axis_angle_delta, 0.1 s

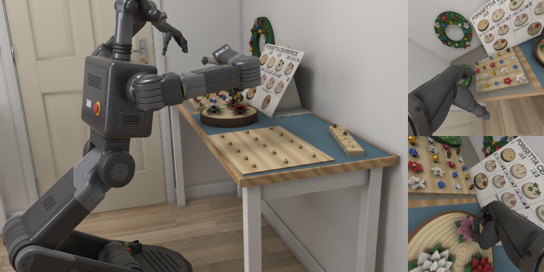R 578 64 81, 0 0 -100, 88 47 0, 0, tips 17 41 106, 20 50 107, 7 45 63, -10 43 56, -22 42 51. L 478 395 263, 0 0 -100, -100 0 0, 96, tips 15 12 123, 21 -106 124, 4 -106 125, -13 -107 122, -28 -104 102. Base. Camera -470 -1451 501, 48 82 -30, 85 -52 -5

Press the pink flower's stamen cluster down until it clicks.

right position: -0.1 -0.1 0.9; rotation: -0.60 0.80 0.00 0.1; gripper: 0.0; thumb: 0.3 1.5 -0.9; index: 0.2 -1.4 -0.9; middle: 0.0 0.0 0.0; ring: 0.0 0.0 0.0; little: 0.0 0.0 0.0
left position: -0.1 0.0 0.1; rotation: 0.10 -0.99 -0.02 0.2
base: 0.0 0.0 0.0
